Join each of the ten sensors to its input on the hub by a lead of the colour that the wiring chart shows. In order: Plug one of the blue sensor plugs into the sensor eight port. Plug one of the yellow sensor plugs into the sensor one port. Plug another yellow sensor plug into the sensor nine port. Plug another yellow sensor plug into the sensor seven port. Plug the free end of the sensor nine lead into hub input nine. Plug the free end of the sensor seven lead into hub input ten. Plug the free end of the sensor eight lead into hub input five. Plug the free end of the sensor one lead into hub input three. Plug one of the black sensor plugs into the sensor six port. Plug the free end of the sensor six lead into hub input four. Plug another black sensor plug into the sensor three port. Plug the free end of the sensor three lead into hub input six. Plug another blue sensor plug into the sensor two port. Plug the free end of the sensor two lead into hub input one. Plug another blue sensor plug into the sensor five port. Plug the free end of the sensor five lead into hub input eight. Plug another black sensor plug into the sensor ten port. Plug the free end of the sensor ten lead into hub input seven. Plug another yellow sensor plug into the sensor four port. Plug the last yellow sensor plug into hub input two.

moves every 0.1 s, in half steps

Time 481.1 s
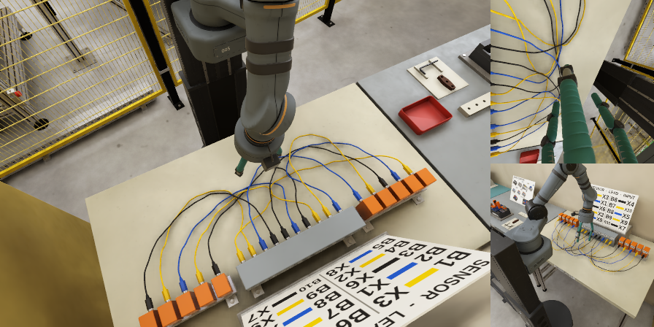C563 R502660335490597523401488506090e512539349

R426480527
R441486519
R458490514
R477494507
R494498501500498502500
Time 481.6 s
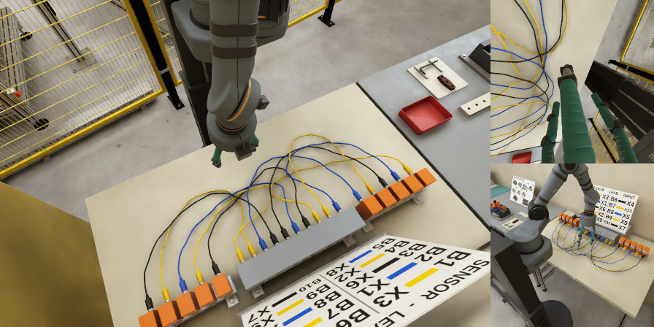C563 R490657339489597523401488506090e503535352

hold
hold
R500500500
hold
hold
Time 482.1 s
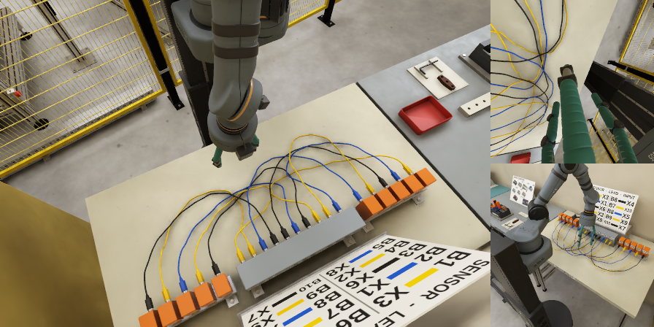C563 R490657339489597523401487505090e503535352

hold
hold
hold
hold
hold
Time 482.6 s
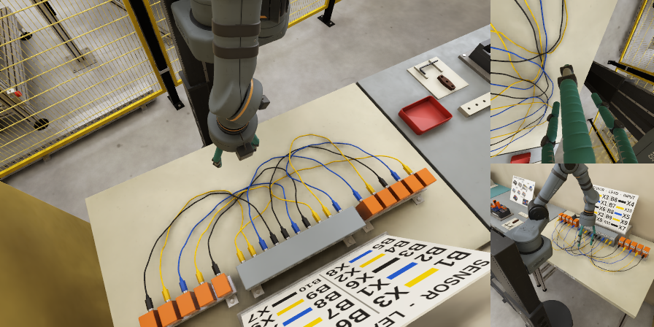C563 R490657339489597523401487505090e503535352

done
